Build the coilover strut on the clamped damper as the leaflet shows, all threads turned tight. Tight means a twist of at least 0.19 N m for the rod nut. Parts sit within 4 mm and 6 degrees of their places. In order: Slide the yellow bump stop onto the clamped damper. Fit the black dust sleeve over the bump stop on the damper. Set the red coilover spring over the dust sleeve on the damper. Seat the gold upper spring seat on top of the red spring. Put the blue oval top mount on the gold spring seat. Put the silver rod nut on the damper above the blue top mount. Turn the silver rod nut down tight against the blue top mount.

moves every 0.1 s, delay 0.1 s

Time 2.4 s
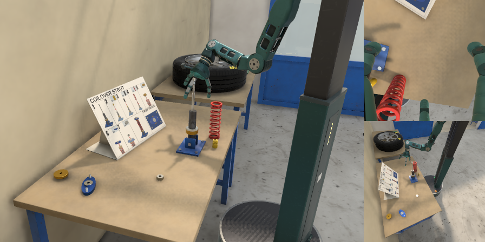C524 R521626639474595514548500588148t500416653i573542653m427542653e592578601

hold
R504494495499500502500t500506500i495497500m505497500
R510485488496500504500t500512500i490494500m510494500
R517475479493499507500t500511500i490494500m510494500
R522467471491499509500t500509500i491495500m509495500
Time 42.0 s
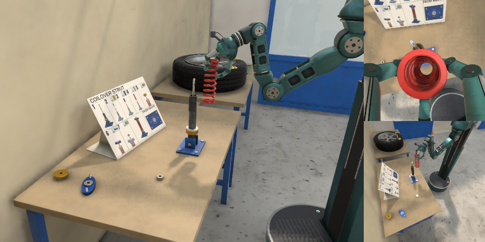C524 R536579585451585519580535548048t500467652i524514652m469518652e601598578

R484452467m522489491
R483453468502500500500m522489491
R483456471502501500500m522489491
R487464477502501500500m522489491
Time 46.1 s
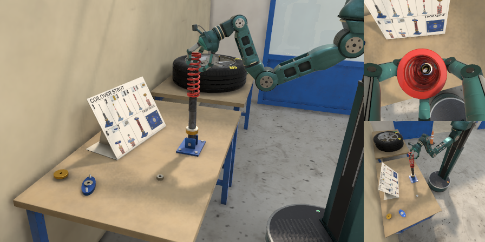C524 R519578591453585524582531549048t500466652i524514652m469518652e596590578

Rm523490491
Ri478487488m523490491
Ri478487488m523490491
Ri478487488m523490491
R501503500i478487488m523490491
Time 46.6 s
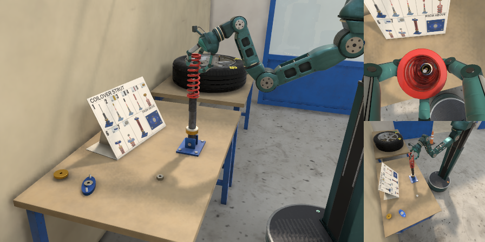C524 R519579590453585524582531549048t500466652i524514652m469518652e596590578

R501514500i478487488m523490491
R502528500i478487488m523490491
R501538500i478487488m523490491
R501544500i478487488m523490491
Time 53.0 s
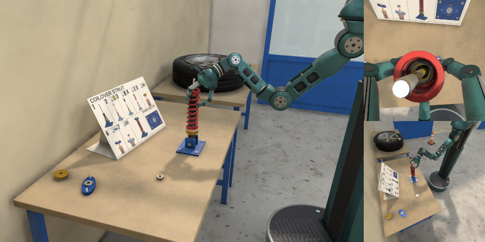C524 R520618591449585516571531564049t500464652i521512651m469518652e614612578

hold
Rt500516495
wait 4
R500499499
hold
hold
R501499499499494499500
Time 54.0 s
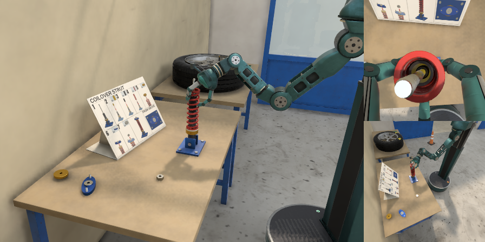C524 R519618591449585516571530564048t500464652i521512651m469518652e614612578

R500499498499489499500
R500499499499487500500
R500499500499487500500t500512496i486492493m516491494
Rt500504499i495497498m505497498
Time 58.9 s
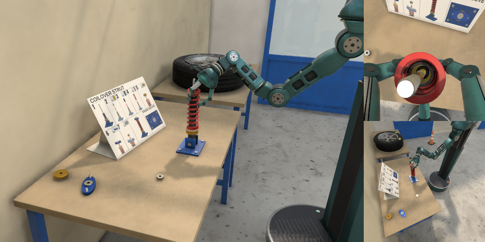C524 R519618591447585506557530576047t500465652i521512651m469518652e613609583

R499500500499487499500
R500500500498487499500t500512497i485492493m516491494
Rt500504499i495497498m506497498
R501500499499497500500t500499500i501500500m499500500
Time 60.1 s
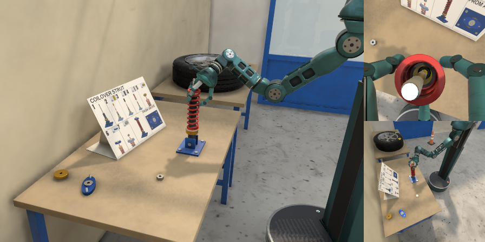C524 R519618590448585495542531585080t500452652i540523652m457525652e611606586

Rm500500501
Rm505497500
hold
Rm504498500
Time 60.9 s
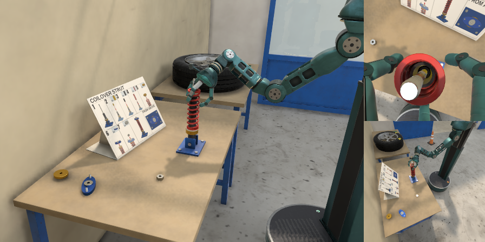C524 R519617590448585495542531585078t500453652i541523652m459524652e610605586

R500458500
R500451499
R500449498
R501454495500499500500t500502500i498499500
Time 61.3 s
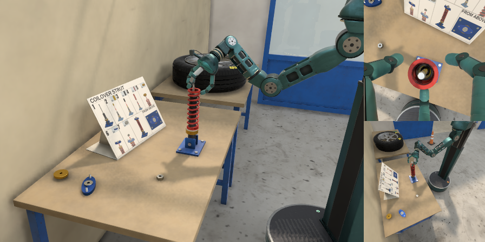C524 R519598590447585495542531585079t500453652i541524652m459524652e604597589

R503464484500498500500t500508500i493496500
R505474472501497501500t500512500i490494500
R506486459502496501500t500511500i490494500
R508497450502495502500t500511500i490494500
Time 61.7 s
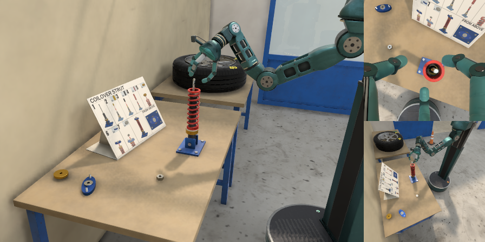C524 R521586577447584494537530588063t500464652i532518652m459524652e599593585

R508507446502494502500t500511500i490494500
R508512446502494502500t500502499i497498499m505497499
R508517448502493501500t500506498i491495497m515491498
R508521449501493501500t500503500i497498500m504498500
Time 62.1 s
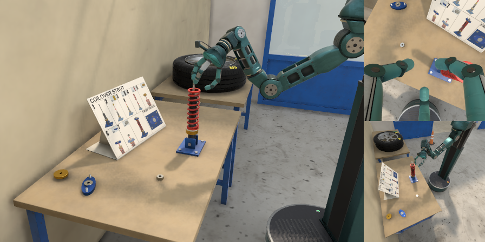C524 R523591558445583493530528591050t500471651i525514651m464521652e601599572

R508524450501493501500t500502501m504497501
R508527451501493501500t500501502m505497501
R508528452501492501500m510494501
R507528454501492501500t500500501m508496500
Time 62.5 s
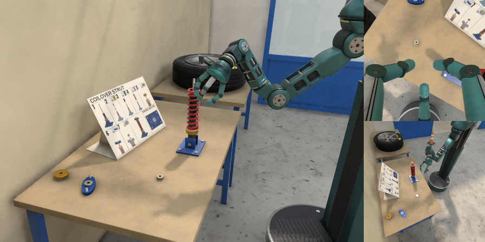C524 R525601537445583488520526594040t500474653i522513652m471517653e606606561

R507528455500492501500t500508497i491495496m508496497
R507527459500493501500t500500499i500500501m503498499
R506523467500495501500t500499500i501501501m502499500
R504516476500496500500
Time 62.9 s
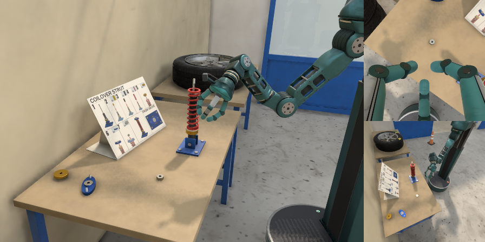C524 R527612520445582484511526596033t500476652i520512652m477513652e612611554

R502508488
hold
R500500500
hold
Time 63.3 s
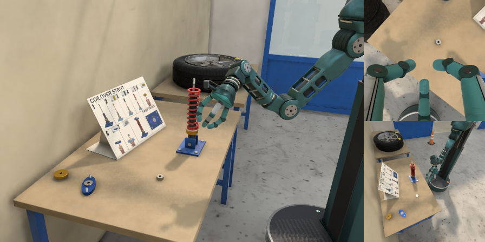C524 R528614517446582483509526596035t500474652i522513653m478513652e613611553

hold
B504500500
B512500501
B521500502
R497502500500500500500 B529500504
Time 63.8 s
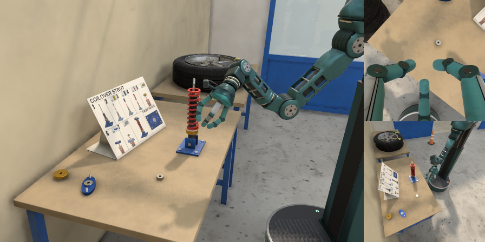C524 R524614516446582483509526596035t500474652i522513653m478513652e608611553

B537500505
B545500505
B552500506
R499501500 B558500507
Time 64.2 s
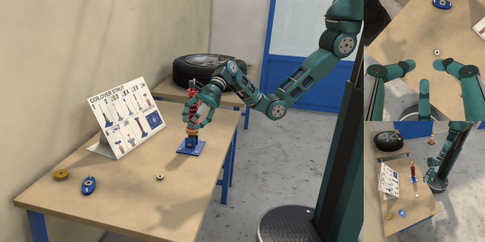C524 R510614514446582482507526596035t500474652i522513653m478513652e591611551

B563501507
B567501508
B571501507
B573500506
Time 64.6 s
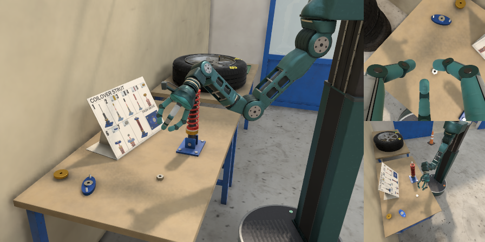C524 R481614507446582481505526596035t500474652i522513653m478513652e564611546

B574500507
B574501509
B574501509
B572501507
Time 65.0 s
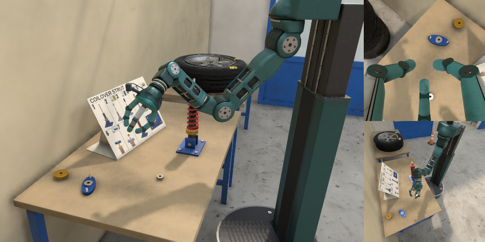C524 R455614501447582479503526596035t500474652i522513653m478513652e534611542

B569500506
B565500506
B560500506
B555500507
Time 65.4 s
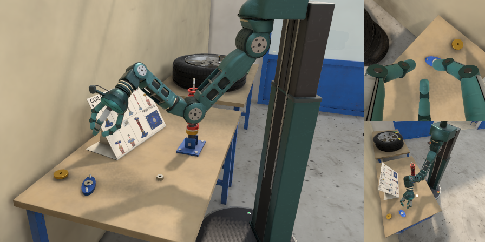C524 R428615495447582479502526597035t500474652i522513653m478513652e507611537

B547500506
B541500505
B533500504
B525500503
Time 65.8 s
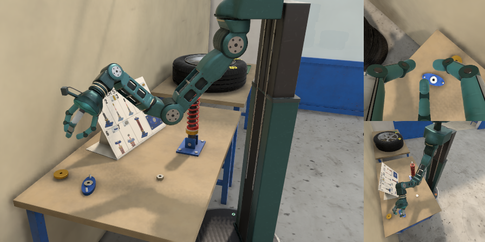C524 R410615490448582478500526597035t500474652i522513653m478513652e490611534

B515500502
B507500500
B501500493
B500500479
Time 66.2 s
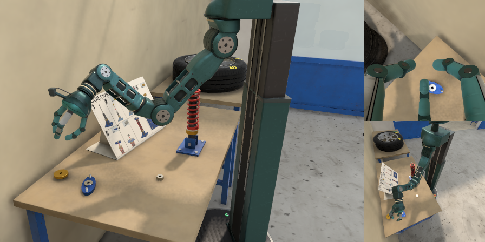C524 R405615488448582478500526597035t500474652i522513653m478513652e486611533

B500500462
R498501502 B500500446
R498501502 B500500435
R500500502 B500500428
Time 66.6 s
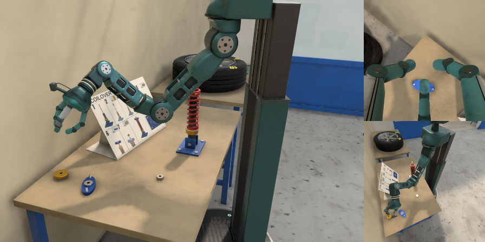C524 R399615507445582484511526596035t500474652i522513653m478513652e484611544

R501499501 B500500426
B499500428
B500500433
B500500443
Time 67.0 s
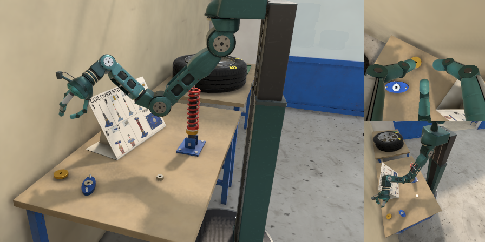C524 R393614542443582495530526592035t500474652i522513653m478513652e485611559

B500500456
R500500499 B500500471
hold
R500499497
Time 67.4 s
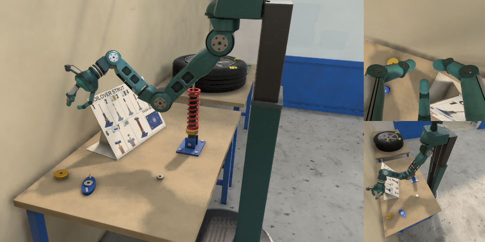C524 R393614561443582502541526587035t500474652i522513653m478513652e486611567

hold
R500500499
hold
hold
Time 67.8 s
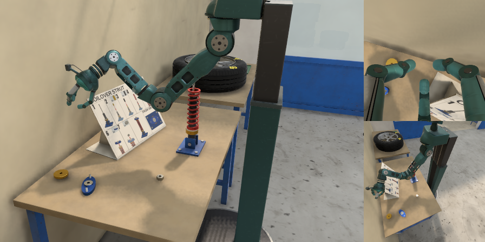C524 R393614560443582502541526588035t500474652i522513653m478513652e486611566

hold
R502509491499499500500t500501500i498499500m501500500
R504520481499497500500t500505498i493496497m506496498
R507531471498496500500t500502500i498499500m501499500
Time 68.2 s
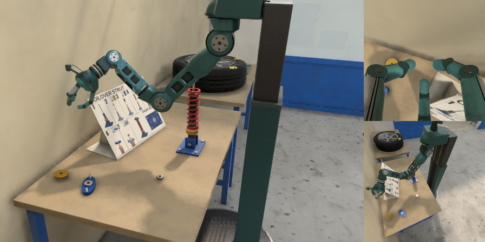C524 R394617558443582501540527588034t500475652i521512653m478513652e487613564

R509537467497496501500t500504499i495497498m504497498
R511541464497496501500t500508497i490494495m510494495
R511542464497496501500t500499501i502501501m499500501
R510543466497496501500
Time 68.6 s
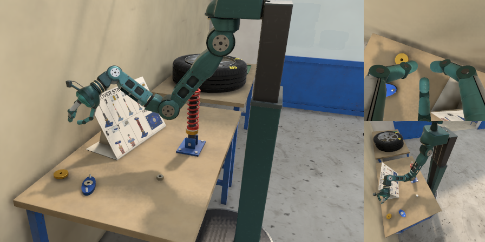C524 R397632544442582495534530589017t500482650i513508649m485508649e497620559

R509545468497496502500
R508546472
R506545477498498501500
R504538486
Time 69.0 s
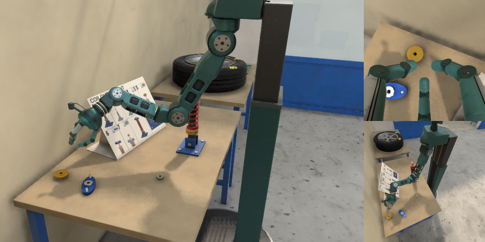C524 R400651531441580490530533589030t500477653i520511652m480511652e504624555

R503528493
R501515497
hold
hold
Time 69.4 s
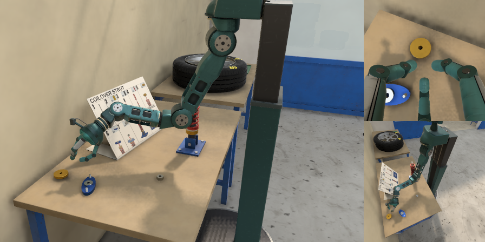C524 R401661528441580488529534589030t500477653i520511653m480511652e506625555

hold
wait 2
R500499501
hold
R500499500
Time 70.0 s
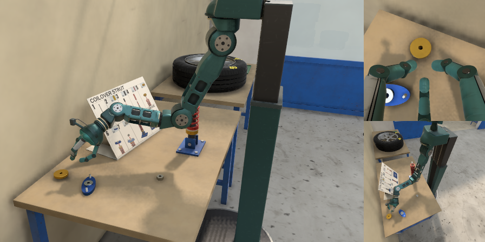C524 R401660528441580488529535589030t500477653i520511653m480511652e506625555

hold
hold
R499488500501499499500t500495500i505503500m495503500
R498474500502497497500t500489500i510506500m490506500
R497460499504496495500t500485500i514508500m486508500
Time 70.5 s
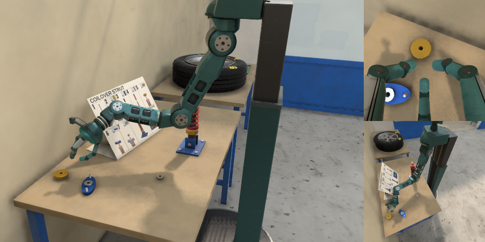C524 R400655528443581488528533590039t500472653i524514653m476514652e504624555

R497453499505496493500t500485500i514508500m486508500
R496447499506495492500
R495446499506495490500
R495447499505495490500
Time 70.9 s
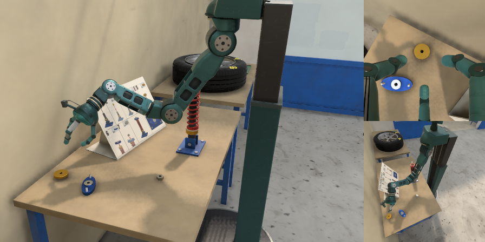C524 R399632528454589491524522594069t500457653i537521653m463521652e491616554

R496451499505495490500
R497462500504496491500
R498472500503497493500
R499485500501498496500
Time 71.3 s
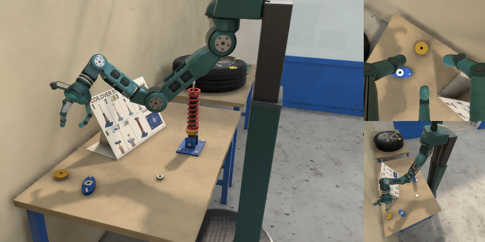C524 R398619528464593493522515596070t500457653i537522653m463522652e478604552

hold
hold
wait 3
R500501500
hold
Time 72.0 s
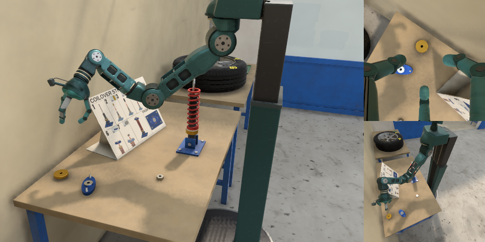C524 R398617528466594493521515597070t500457653i537522653m463522652e476603552

hold
hold
B503500505
B511500519
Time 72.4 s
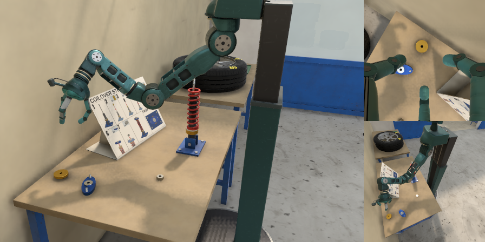C524 R398617527465594493521515597070t500457653i537522653m463522652e476603552

R500501499 B521501537
B528501549
R497503498 B527501547
B520501534
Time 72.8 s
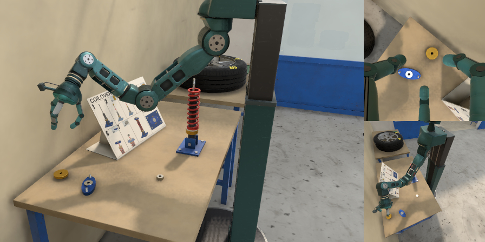C524 R392618511467594489509515598070t500457653i537522653m463522652e467603544

R502498500 B509500517
R504496502
hold
hold
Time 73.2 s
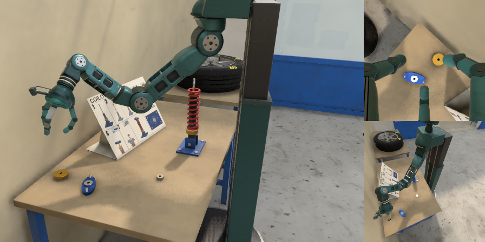C524 R392617506467594488506515599070t500457653i537522653m463522652e465603542

hold
hold
hold
hold
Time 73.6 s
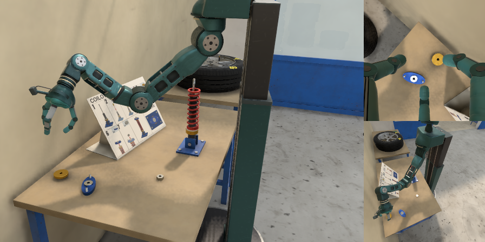C524 R391618506467594488506515599070t500457653i537522653m463522652e465603543

hold
R500504500e500504500
R499510500e500509500
R500516500e500516500
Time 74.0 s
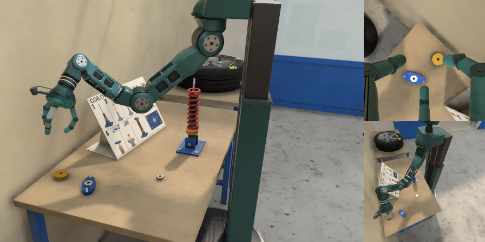C524 R391619506467594488506515599070t500457653i537522653m463522652e465605543

R500520500e500520500
R500526500e501524500
R500527500e502525500
R500525500e501524500
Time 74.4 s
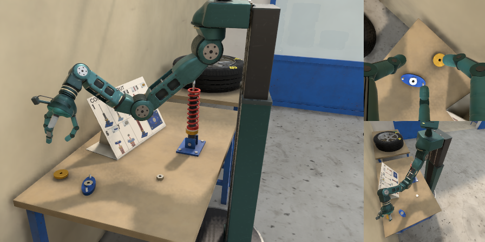C524 R392630506467594488506515599070t500457653i537522653m463522652e466614543

R500523500e500523500
R500523500e500523500
R500522500e500522500
R500522500e500522500
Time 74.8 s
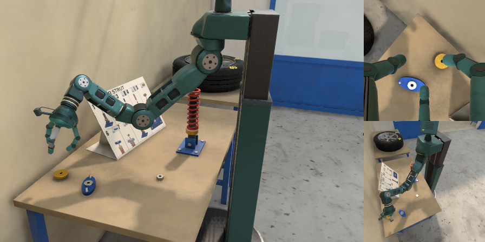C524 R391639506467594488506515599070t500457653i537522653m463522652e466624543

R500521500e500522500
R500521500e500522500
R500520500e499521500
R500521500e500521500
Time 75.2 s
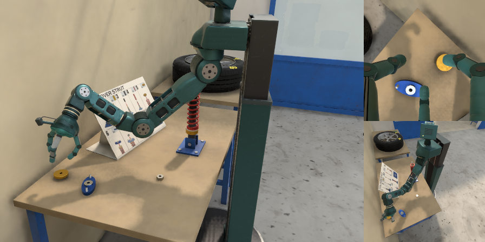C524 R391648506467594488506515599070t500457653i537522653m463522652e466633543

R500521500e500521500
R500522500e500521500
R500521500e500521500
R500518500e499520500
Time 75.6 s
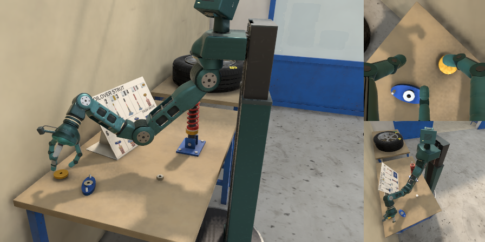C524 R391657506467594488506515599070t500457653i537522653m463522652e466641543

R500512500e497516500
hold
hold
hold
